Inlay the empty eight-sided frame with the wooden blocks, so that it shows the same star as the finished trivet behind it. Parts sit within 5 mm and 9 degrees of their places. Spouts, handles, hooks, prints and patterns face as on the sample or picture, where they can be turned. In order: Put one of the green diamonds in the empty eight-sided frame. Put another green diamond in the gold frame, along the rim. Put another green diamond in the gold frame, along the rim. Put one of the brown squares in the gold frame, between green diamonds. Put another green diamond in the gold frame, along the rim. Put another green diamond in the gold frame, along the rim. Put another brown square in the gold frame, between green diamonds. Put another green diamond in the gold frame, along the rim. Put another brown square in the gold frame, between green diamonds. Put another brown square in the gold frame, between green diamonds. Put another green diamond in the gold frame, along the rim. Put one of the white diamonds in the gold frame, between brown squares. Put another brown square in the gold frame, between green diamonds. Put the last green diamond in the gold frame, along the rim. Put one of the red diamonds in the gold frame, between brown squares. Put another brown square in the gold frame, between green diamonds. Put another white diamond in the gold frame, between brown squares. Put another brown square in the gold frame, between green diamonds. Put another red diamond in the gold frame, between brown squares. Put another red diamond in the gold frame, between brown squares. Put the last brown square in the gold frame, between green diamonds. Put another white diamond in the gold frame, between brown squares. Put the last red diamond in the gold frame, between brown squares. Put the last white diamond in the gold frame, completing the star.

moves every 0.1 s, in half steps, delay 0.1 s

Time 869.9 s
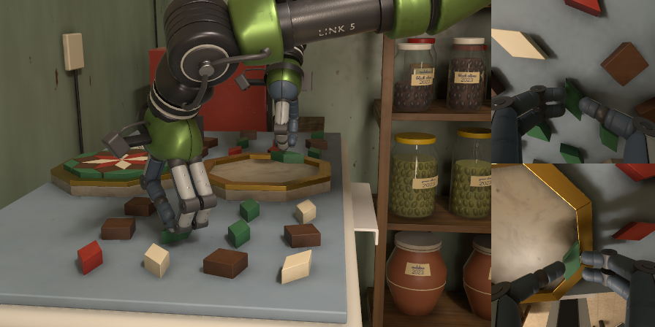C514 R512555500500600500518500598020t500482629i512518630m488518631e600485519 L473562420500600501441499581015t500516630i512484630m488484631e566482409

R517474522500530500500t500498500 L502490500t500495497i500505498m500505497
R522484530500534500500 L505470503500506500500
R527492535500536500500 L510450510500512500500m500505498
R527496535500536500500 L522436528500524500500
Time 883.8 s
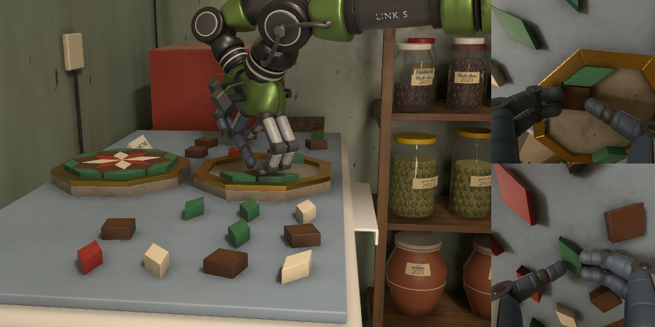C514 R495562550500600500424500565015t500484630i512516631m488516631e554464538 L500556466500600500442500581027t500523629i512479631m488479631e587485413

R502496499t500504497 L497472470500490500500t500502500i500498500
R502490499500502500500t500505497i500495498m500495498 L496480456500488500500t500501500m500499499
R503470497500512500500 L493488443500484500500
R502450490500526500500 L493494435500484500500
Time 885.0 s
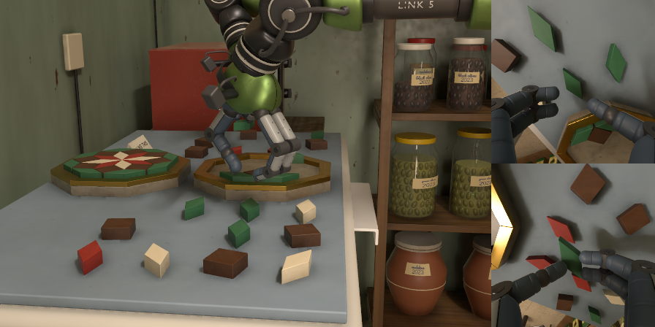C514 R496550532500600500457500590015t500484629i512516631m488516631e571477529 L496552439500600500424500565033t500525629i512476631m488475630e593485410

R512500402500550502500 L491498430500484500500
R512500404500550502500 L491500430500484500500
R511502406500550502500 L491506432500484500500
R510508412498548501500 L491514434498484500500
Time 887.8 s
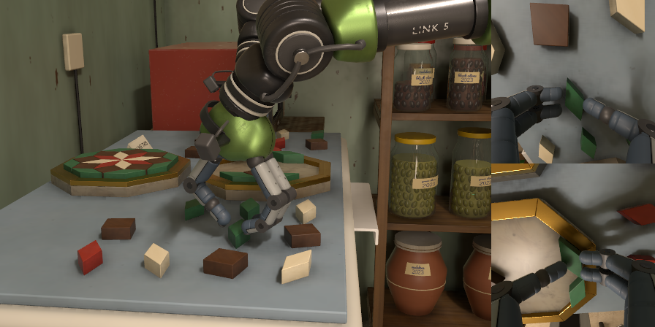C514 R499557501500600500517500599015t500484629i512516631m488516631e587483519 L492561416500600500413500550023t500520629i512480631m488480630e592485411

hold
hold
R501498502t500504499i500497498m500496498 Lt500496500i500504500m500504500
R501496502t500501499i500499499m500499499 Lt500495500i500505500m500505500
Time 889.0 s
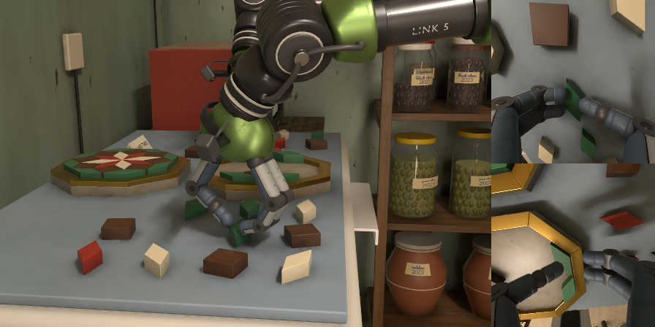C514 R497552507500600500521500598023t500480629i512519630m488519631e586482520 L492561416500600500413500550014t500516630i512484631m488484631e592486411

R472496569500514500500 L499438541500512500500
R471498571500512500500 L494436569500516500500
R469498571500512500500 L493454601500518500500
R469498573500512500500 L490474625500520500500
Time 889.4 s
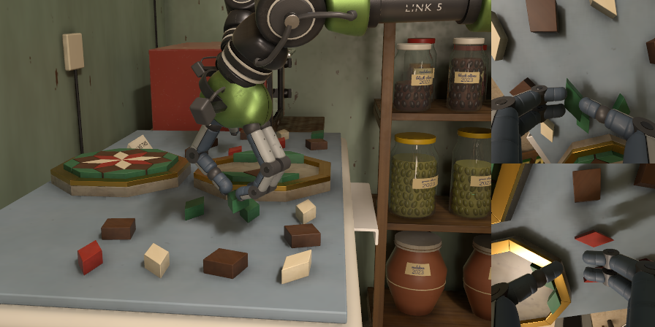C514 R491552519500600500528500596023t500479630i512519630m488519631e582481523 L491552423500600500417500555014t500516630i512484631m488484631e592486411

R469500573500514500500 L490492639500520500500
R469498573500514500500 L487498645502520500500
R469498571502512500500 L489498645502520500500
R471498571502512500500 L489498645502520500500
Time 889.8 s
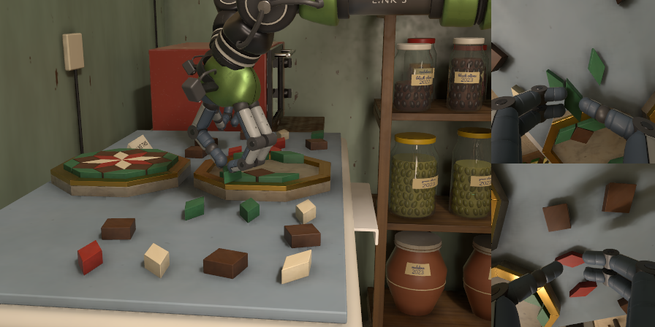C514 R486552531500600499536500593023t500479630i512519630m488519631e575478527 L489550447500600499424500565014t500516630i512484631m488484631e587485412

R471498571502512500500 L489498643502520500500
R472500569500512500500 L489500643502520500500
R472506567500512500500 L490502639502520500500
R473514564500512502500 L490506631502520500500
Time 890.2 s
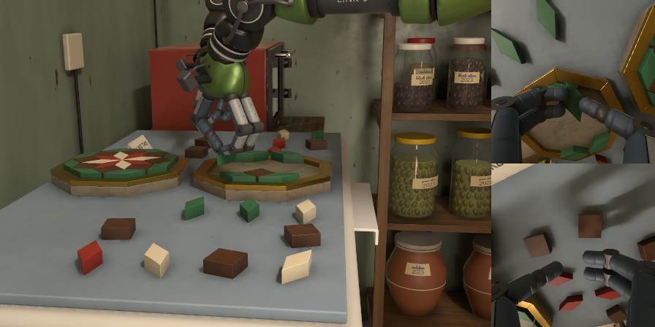C514 R480552543500600500542500591023t500479630i512519630m488519631e568475533 L487550471500600499432500573014t500516630i512484631m488484631e577484418

R477522554500512500500 L491512609502518500500
R482526541502510500500 L495514583500516500500
R491520522502508500500 L499510549
L501504521502506500500
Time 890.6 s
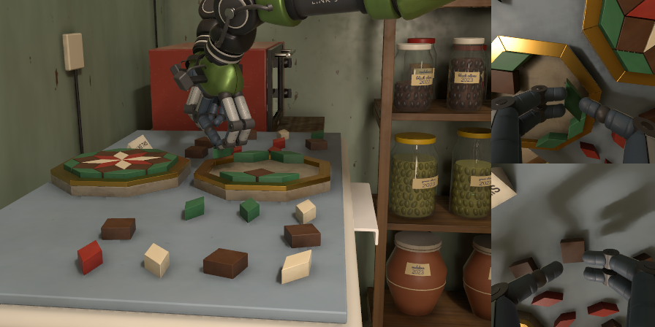C514 R476556552501600500548500588023t500479630i512519630m488519631e561470538 L485552489500600499440501580014t500516630i512484631m488484631e568481427

hold
L503498497
hold
hold
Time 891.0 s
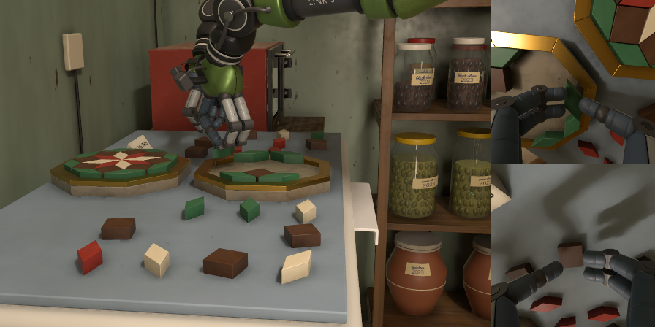C514 R476557553500600500549500587023t500479630i512519630m488519631e560469539 L485553491500600500441500581014t500516630i512484631m488484631e566480429

hold
hold
R501498496 L500498498
R501496496
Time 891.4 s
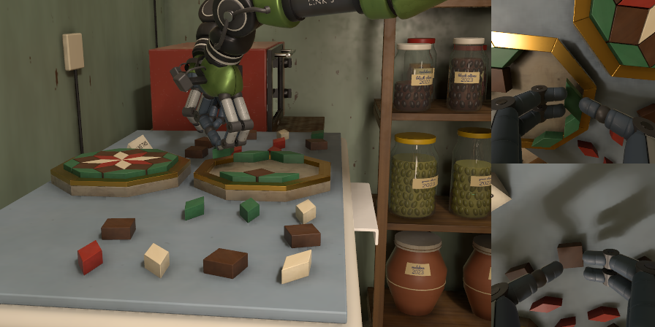C514 R476557553500600500549500587023t500479630i512519630m488519631e560469539 L485553491500600500441500581014t500516630i512484631m488484631e566480429

L501498496
hold
hold
hold
R502504499t500496500i500504500m500504500 L502500500500498500500
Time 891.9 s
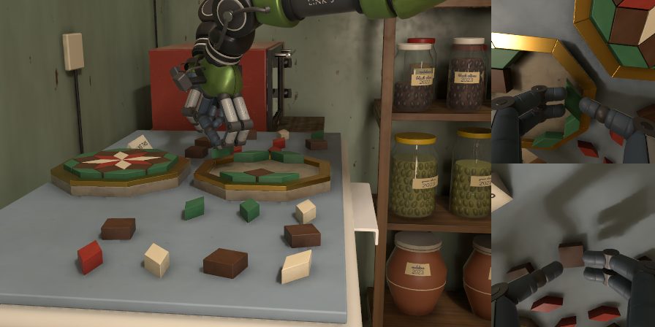C514 R476557552500600500549500587023t500479630i512519630m488519631e560469539 L485553491500600500441500581014t500516630i512484631m488484631e566480429

R502508499500498500500t500495500i500505500m500505500 L502502500500496500500
R503514497 L502504500
R503516497 L500508498
R503516497 L500514498
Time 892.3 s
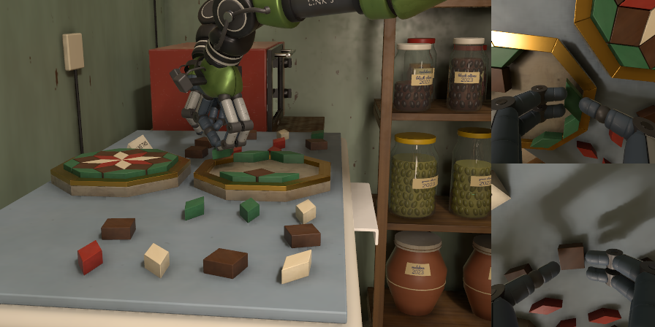C514 R476558552500600500549500587031t500475630i512523630m488523631e559468539 L485553491500600500440500580014t500516630i512484631m488484631e566480429

R502514499 L500518498
R502512499 L500520500
R502508499 L497516503
L497510503
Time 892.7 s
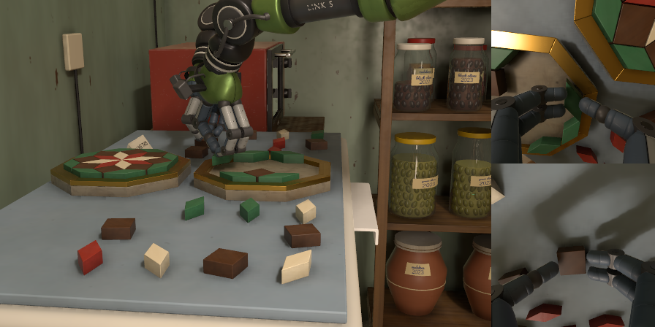C514 R476562552500600500548500588033t500474630i512524630m488524631e557466540 L485556491500600500440500580014t500516630i512484631m488484631e565479429

L498504501500500500500
hold
hold
hold
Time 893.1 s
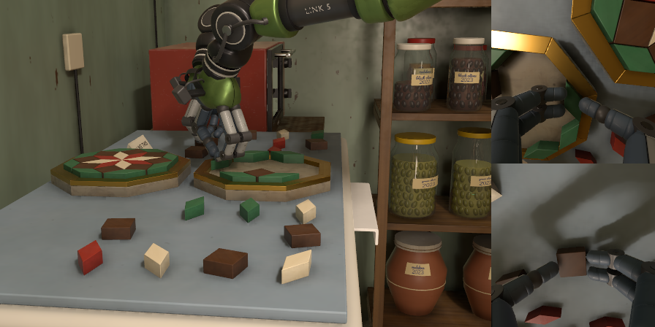C514 R476562552500600500548500588033t500474630i512524630m488524631e556466540 L484558491500600500440500580014t500516629i512484631m488484631e564479430

hold
Rt500504500i500496500m500496500 L500496498t500496498i500504498m500503499
Rt500505500i500495500m500495500 Lt500499499i500501499m500501499
Rt500505500m500495500 L500492500t500501500i500499500m500499500
Rt500501500i500499500m500499500 L500488498t500503500i500498500m500498500
Rt500502498i500499499m500499499 L502478492500496500500t500504500i500496500m500496500
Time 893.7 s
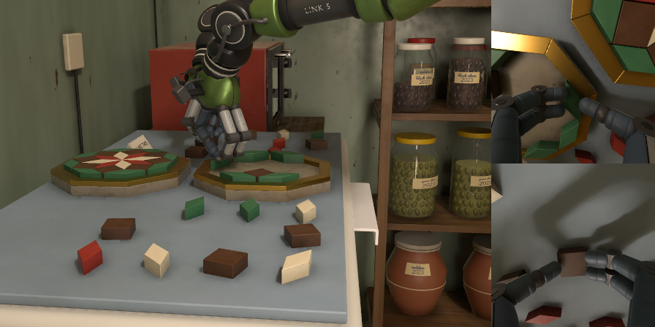C514 R476562552500600500548500588027t500478630i512522631m488521631e556466540 L484557491500600500440500580015t500516629i512484631m488484630e564479430

Rt500502498m500498499 L506472481500494500500t500504500m500497500
R503496497t500504498i500497499m500497499 L511470463500488500500
R503490497 L515476446500484500500
R504470493500498500500m500497499 L516486430500482500500
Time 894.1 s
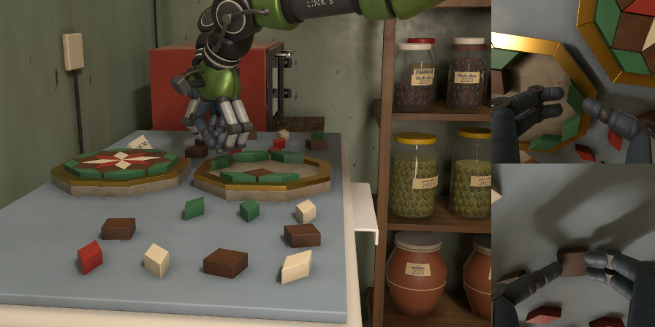C514 R476562552500600500548500588025t500479628i512521630m488521631e556466540 L485553489500600500437500578022t500520629i512481631m488480631e566480428

R508450485500494502500t500504499i500497499m500497499 L518492420500482500500
R515434462500488502500m500496499 L520496414500482500500
R526434434500484500500t500505498i500496499 L520498412500482500500
R533452403500482500500 L520498412500482500500
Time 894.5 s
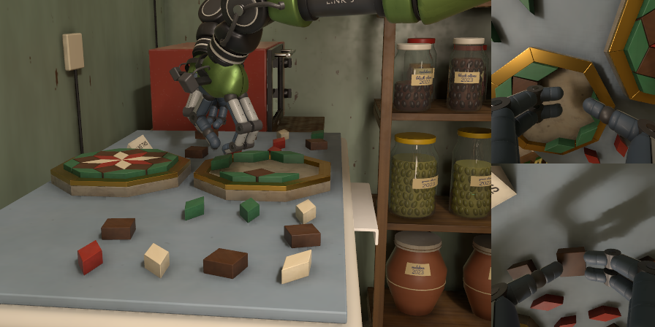C514 R476556550499600500546501589025t500479629i512521630m488521631e561470538 L487552477500600500429500571023t500520629i512480631m488480631e574483421

R538474379500482500500 L520500414500482500500
R543490368500482500500 L520500414500482500500
R544496364500480500500 L520500414500482500500
R544498364500480500500 L520500414498482500500
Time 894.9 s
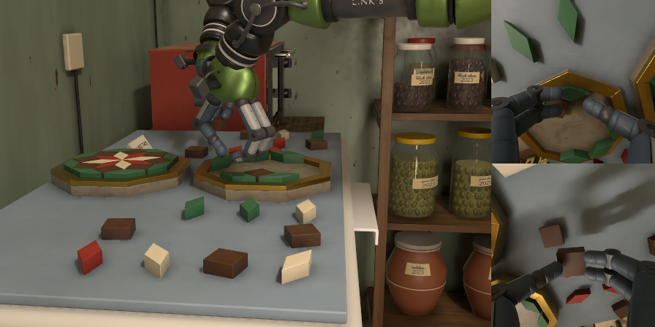C514 R482550532499600500536500593025t500479629i512521631m488521631e572477529 L490552462500600501422500563023t500520629i512480631m488480631e582485415

R544500364500480500500 L519500416498482500500
R543504368498482500500 L519506418498482500500
R541508376498482500500 L518516422500482500500
R534514397498484500500 L517526434500484500500
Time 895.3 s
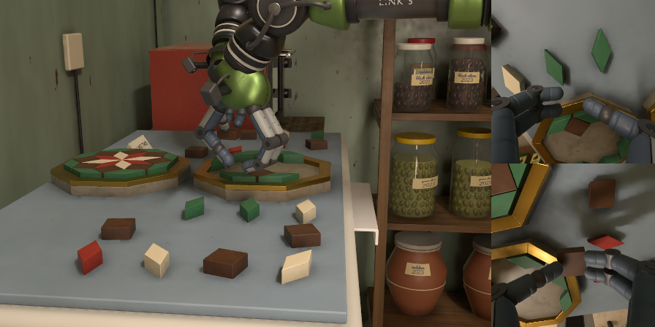C514 R489550509499600501525500597025t500479629i512521631m488521631e579480521 L493552448500600500416500554023t500520629i512480631m488480631e590485412

R527516420500484500500 L511528451500486502500
R515512452 L509522471
hold
R503502495 L503504497498498500500
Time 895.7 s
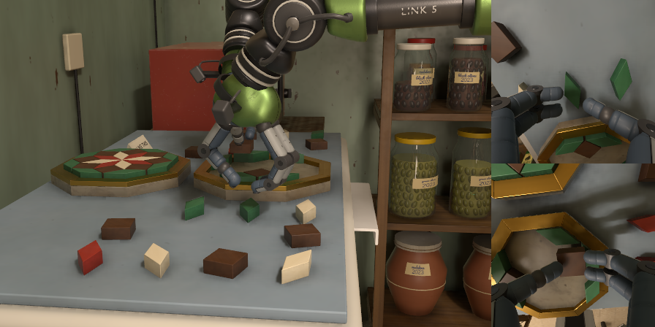C514 R494552494500600501516499599025t500479629i512521631m488521631e582481518 L495556439500600501412500547023t500520629i512480631m488480631e594485410

R502500500498500500500
hold
hold
L502504500
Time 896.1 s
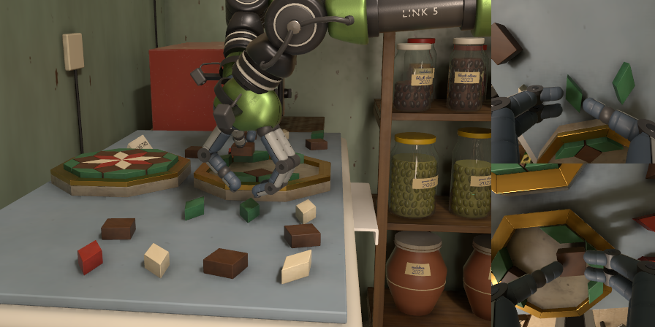C514 R494553494500600500516500599025t500479629i512521631m488521631e582481517 L495557438500600500411500546023t500520629i512480631m488480631e594485410

R500500500 L502508500
R500506500 L502514500
R500510500 L502516500
R502516500 L502518500
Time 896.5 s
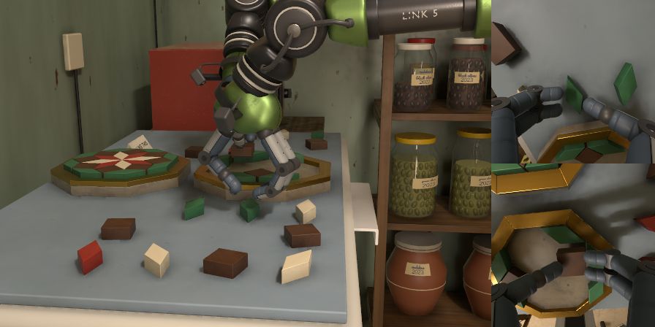C514 R494553494500600500516500599025t500479629i512521631m488521631e582481517 L496558438500600500411500546023t500520629i512480631m488480631e594485410

R501518502 L502516500
R501518504 L502514500
R498514508 L502510500
hold
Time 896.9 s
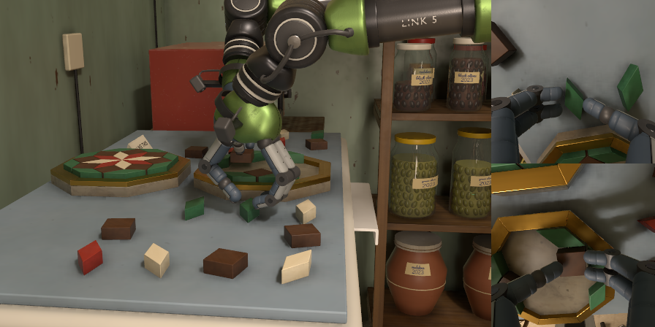C514 R494556494500600500516500599025t500479629i512521631m488521631e581481517 L496561438500600500411500546023t500520629i512480631m488480631e593485411

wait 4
R502500500t500506497
L504498501
hold
R504498501
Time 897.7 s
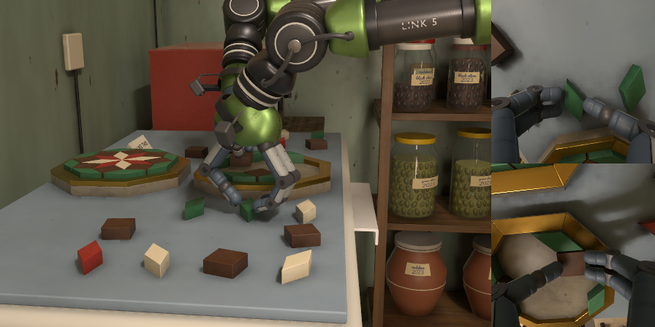C514 R493557495500600500516500599025t500479629i512521631m488521631e580481518 L496562438500600500411500546023t500520629i512480631m488480631e593486411

R504498501
hold
hold
R502498500t500504498i500497499 Lt500496500i500505499m500504500
R502496500t500501499i500499499m500499499 Lt500495500i500506499m500505500
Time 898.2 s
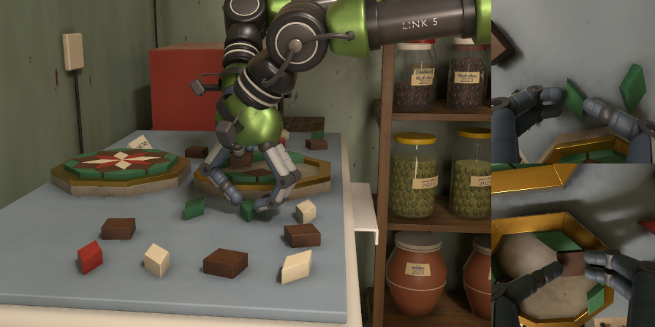C514 R493557495500600500516500599025t500479629i512521631m488521631e580481518 L496562438500600500411500546023t500520629i512480631m488480631e593485410

R502492500t500499500i500501500m500501500 Lt500495500m500505500
R502488500t500498500i500503500m500503500 Lt500495500i500505500m500505500
R499480506t500496500i500504500m500504500 L502500500t500495500i500499500m500500499
R493472513500502500500 Lt500499499i500501499m500501499
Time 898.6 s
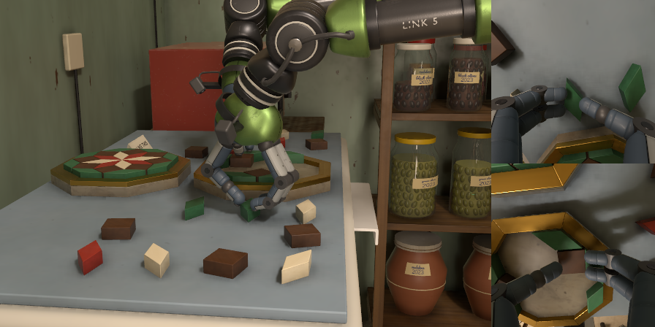C514 R493556495500600500516500599027t500478629i512522631m488522631e580481518 L496562438500600500411500546014t500516630i512484631m488484631e593485410

R485472527500504500500t500497501 L502500500t500497498i500503498m500503498
R476478540 L504492501t500496496i500506497m500506497
R471486553500506500500 L505472503500504500500t500495497
R466492560 L508452508502508500500
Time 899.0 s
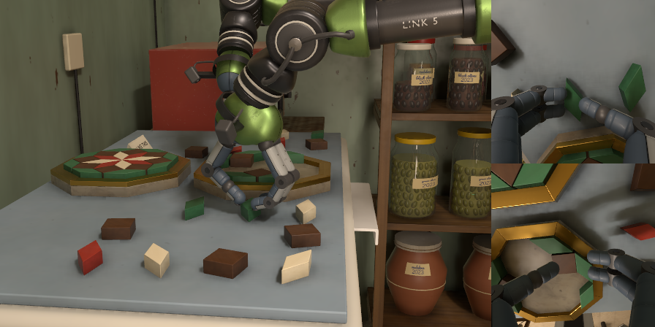C514 R491552500500600500518500598033t500475629i512525631m488525631e579480519 L496561438500600500411500546014t500516629i512484631m488484631e593486410

R465496564500506500500 L519438525502516500500m500505498
R465498564 L533438545500524500500
R464498566500506500500 L548454567500528500500
R462498565502506500500 L557474581500530500500
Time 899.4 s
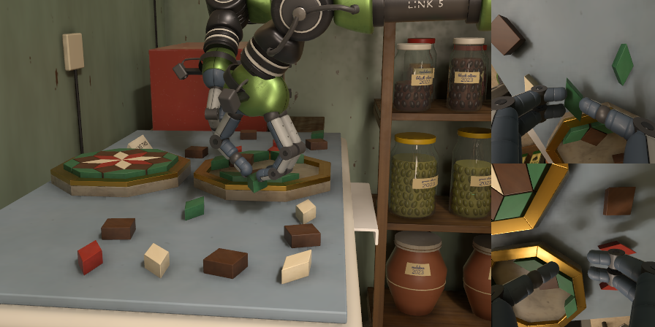C514 R484552510500600499521501598033t500475630i512525631m488525631e573478522 L499552443500600500416500555014t500516629i512484631m488484631e596485410

R462498565502506500500 L564492589500530500500
R463500563502506500500 L565498591500532500500
R465506564 L565504591502532500500
R468516558500504500500 L560508586502530500500
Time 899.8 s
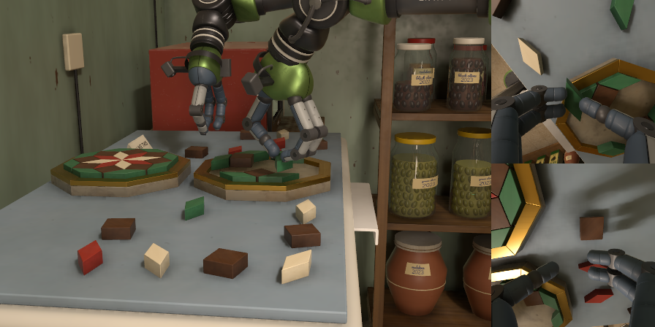C514 R478552521500600500524500597033t500475630i512525631m488525631e566474526 L509550458500600500428500569014t500516629i512484631m488484631e599485408

R472524549500504500500 L551514571502528500500
R479528536500504500500 L541516555500524500500
R489520522 L525512533
hold
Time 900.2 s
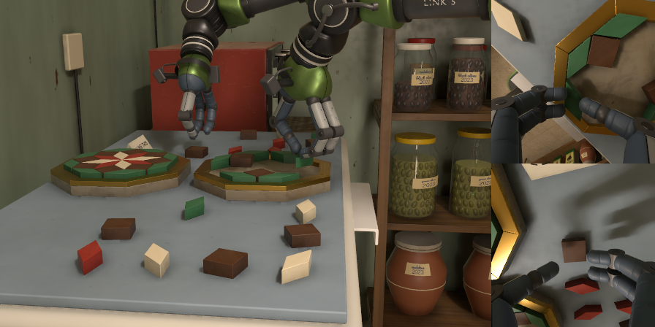C514 R473556529501600500526500596033t500475630i512525631m488525631e557468530 L517552470499600500440500580014t500516629i512484631m488484631e599485406

hold
hold
L502500499502500499500
hold
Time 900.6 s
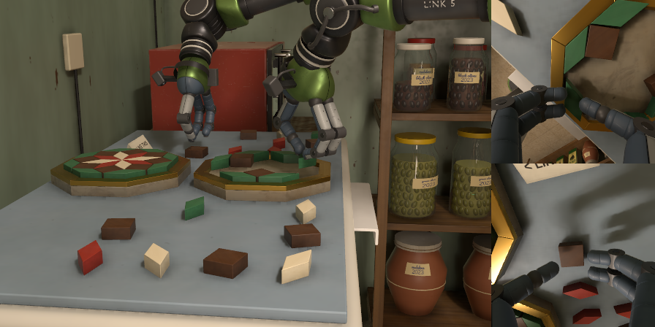C514 R472557530500600500527500596033t500475630i512525631m488525631e555467531 L518553471499600500441500581014t500516629i512484631m488484631e598485406

hold
hold
R502504500
R502508500 L502500500498500501500
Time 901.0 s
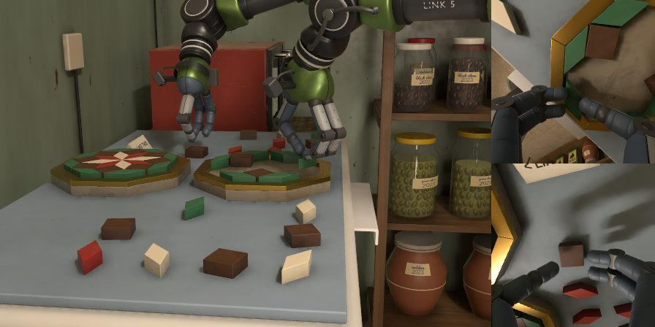C514 R472557530500600500527500596033t500475630i512525631m488525631e555467531 L518553471500600501441500581014t500516629i512484631m488484631e598485406

R502514499501502502500 L502504500
R502516499 L502510500
R502518499 L502514499
R502514499500500500500 L502518499
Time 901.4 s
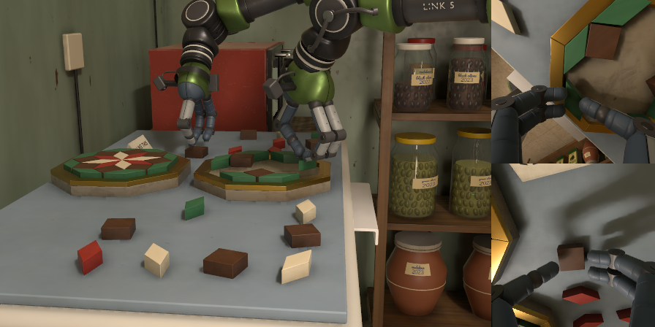C514 R473560530500600500527500596033t500475630i512525631m488525631e554466531 L518554471500600500441500581014t500516629i512484631m488484631e598485407

R500512500 L505518495
R502508499 L508518494
hold
R502500499
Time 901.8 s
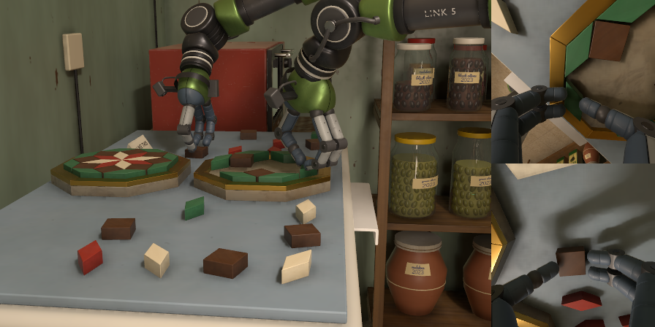C514 R472562530500600500527500596033t500475630i512525631m488525631e552464532 L519557471500600500441500581014t500516629i512484631m488484631e598485407

hold
L502500499
hold
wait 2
Rt500504500i500496500m500495500 L502496499t500496498i500504498m500503499
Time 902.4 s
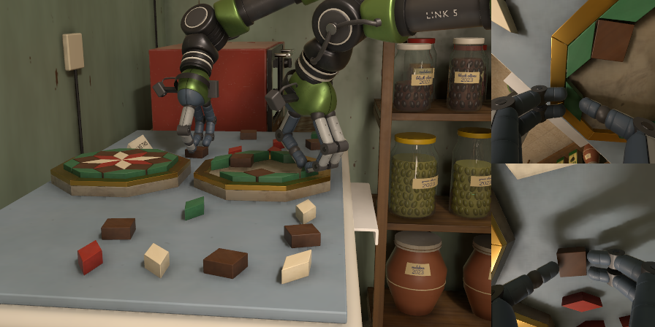C514 R472562530500600500527500596033t500475630i512525631m488525631e551464532 L519558470500600500441500581014t500516629i512484631m488484631e599485406

Rt500505500i500495500 Lt500499499i500501499m500501499
Rt500505500i500495500m500495500 L502492499t500501500i500499500m500499500
Rt500501499i500500499m500499499 L502490499t500502500i500498500m500498500
Rt500502499i500499499m500498499 L500480492500504500500t500504500i500496500m500496500
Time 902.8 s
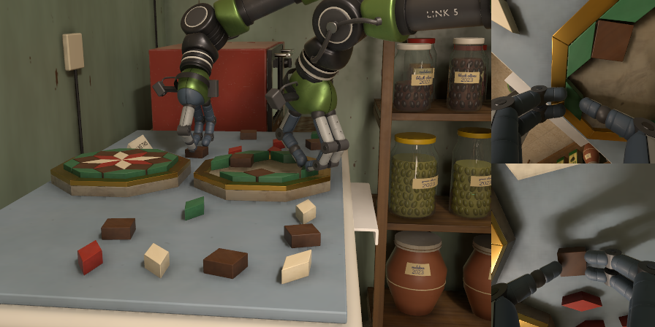C514 R472562530500600500527500596026t500479630i512522631m488521631e552464532 L519557470500600500441500581015t500516629i512484630m488484631e599485406

Rt500502498i500498498m500498498 L499472479500508500500
R502496499t500503499i500497499m500497499 L495470458500514500500
R504490499t500504499m500496499 L493476435500518500500
R505472495500506500500t500504499i500497499m500496499 L491486416500520500500
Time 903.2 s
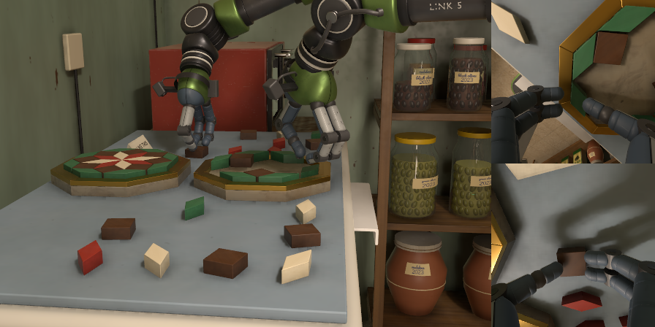C514 R472562530500600500527500596025t500479628i512521630m488521630e552464532 L519553466500600500445500584022t500520629i512481630m488481631e600485406

R510450490500514500500t500505498i500496499 L490492403500520500500
R529436474500526500500m500495498 L489496397500522500500
R550434454500534500500 L487498394500522500500
R572452428500540500500 L487500394500522500500
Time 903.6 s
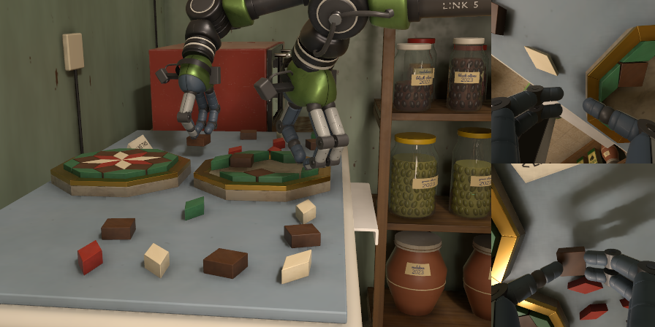C514 R474554528500600500536500593025t500479629i512521630m488521631e560470529 L516552450500600500456500590022t500520629i512481631m488480631e605485406

R588472414500544500500 L487500394500522500500
R596490403500546500500 L487500396500522500500
R599498402500546500500 L485500396500522500500
R596504403500544500500 L486508400498522500500
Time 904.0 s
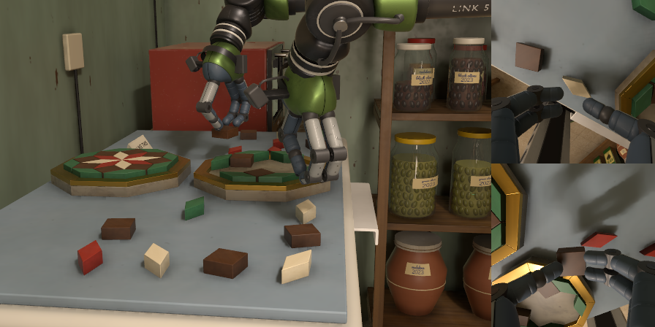C514 R489550514500600501558499581025t500479629i512521630m488521631e581481522 L514552432500600501467499595022t500520629i512481631m488480631e606485409

R591508410498544501500 L487516405498522500500
R575514425498540501500 L491526422498520500500
R559516442498534501500 L494528439498516500500
R535512465500522500500 L498522465498510500500
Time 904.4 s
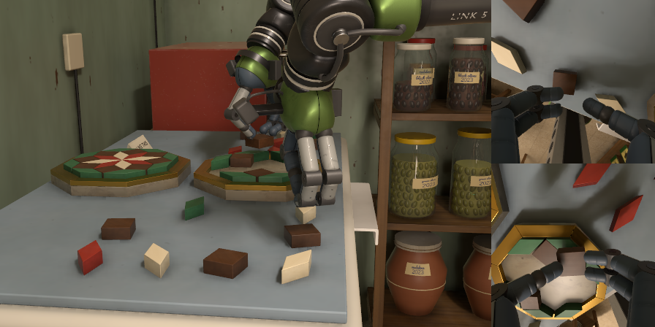C514 R503551499500600500577500564025t500479629i512521630m488521631e600485519 L512555417500600501479499598022t500520629i512481631m488480631e601485412

R518506484 L498512483
R507502496500504500500
hold
hold
